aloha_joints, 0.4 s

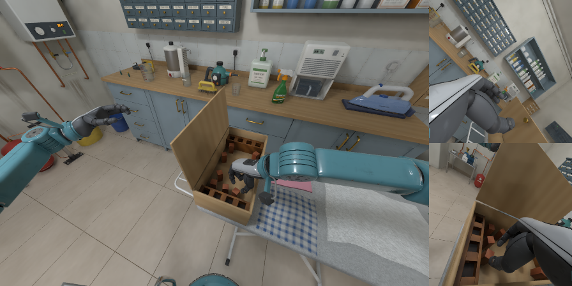R joints 81 41 -88 127 53 -60 48, 396 -45 973, -6 6 -100, 70 71 0, 15, tips 15 26 124, 15 68 125, 6 44 74. L joints 24 58 -6 78 150 -60 9, 509 356 1148, -3 -99 13, -100 3 0, 47, tips 15 -16 124, 21 -78 126, 4 -78 125. Torso joints 336. Base. Head 6 43. Camera 141 8 1398, 73 7 -68, 10 -99 0
[0.427, 1.007, -0.109, 1.366, 2.615, -1.056, 0.157, 0.49, 0.015, -0.016, 0.124, 0.021, -0.078, 0.126, 0.004, -0.078, 0.125, 1.411, 0.717, -1.541, 2.209, 0.930, -1.042, 0.837, 0.16, 0.015, 0.026, 0.124, 0.015, 0.068, 0.125, 0.006, 0.044, 0.074, 0.336, 0.000, 0.000, 0.000, 0.101, 0.752]

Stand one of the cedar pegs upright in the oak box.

[0.427, 1.007, -0.109, 1.366, 2.615, -1.056, 0.156, 0.48, 0.016, -0.016, 0.124, 0.021, -0.078, 0.125, 0.004, -0.077, 0.125, 1.362, 0.704, -1.564, 2.180, 0.866, -1.013, 0.838, 0.14, 0.015, 0.026, 0.125, 0.015, 0.068, 0.126, 0.006, 0.044, 0.073, 0.336, 0.000, 0.000, 0.000, 0.100, 0.752]
